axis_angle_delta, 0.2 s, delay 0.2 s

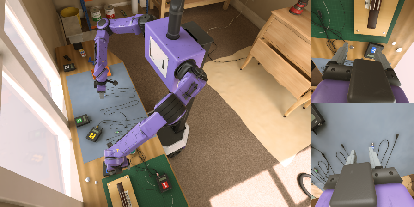R 459 -154 855, 16 -5 -99, -32 -95 0, 39. L 540 363 867, 0 0 -100, 98 -19 0, 81. Base. Camera 540 659 1860, -30 -48 -82, -88 48 5

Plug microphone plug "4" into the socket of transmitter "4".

right position: -0.1 0.2 0.1; rotation: -0.85 -0.52 0.07 0.2
left position: -0.2 0.2 0.0; rotation: -0.43 -0.90 -0.03 0.2
base: 2.4 -0.1 -5.9
